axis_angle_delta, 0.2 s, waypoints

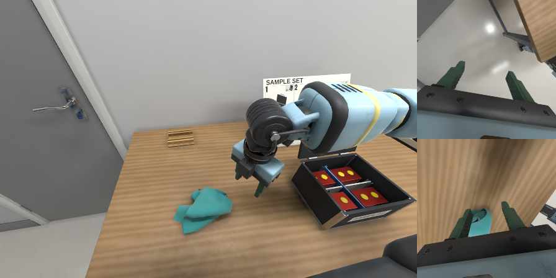R 404 -170 113, 0 -1 -100, -88 -47 0, 60. L 398 422 178, 0 0 -100, -76 -65 0, 85. Base. Head -11 41. Camera 196 -16 481, 74 -14 -66, -19 -98 0

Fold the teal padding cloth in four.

right position: 1.4 4.7 -0.9; rotation: 0.00 0.00 1.00 4.5
left position: 0.0 0.0 0.0
base: 0.0 0.0 0.0
head: 0.1 0.1
